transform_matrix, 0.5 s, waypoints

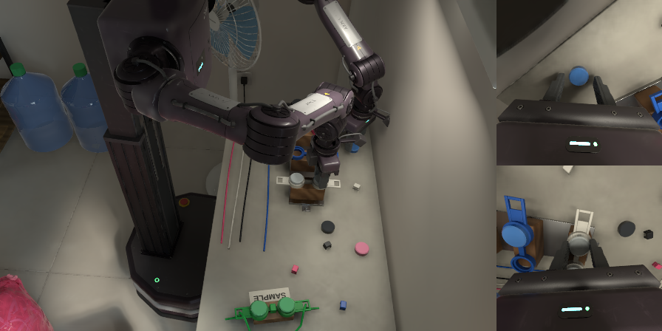R 467 -89 84, 1 0 -100, 36 -93 0, 35. L 561 119 31, 0 0 -100, -55 -83 0, 50. Base. Camera 425 -903 1057, -13 64 -76, 98 19 -1
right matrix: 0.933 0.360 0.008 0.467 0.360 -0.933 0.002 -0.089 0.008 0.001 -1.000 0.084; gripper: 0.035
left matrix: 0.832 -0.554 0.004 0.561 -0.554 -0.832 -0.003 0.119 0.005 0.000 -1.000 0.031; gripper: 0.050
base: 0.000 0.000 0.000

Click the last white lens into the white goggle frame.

right matrix: 0.934 0.358 0.003 0.466 0.358 -0.934 -0.003 -0.090 0.002 0.004 -1.000 0.064; gripper: 0.000
left matrix: 0.832 -0.555 0.002 0.561 -0.555 -0.832 -0.003 0.119 0.003 0.001 -1.000 0.031
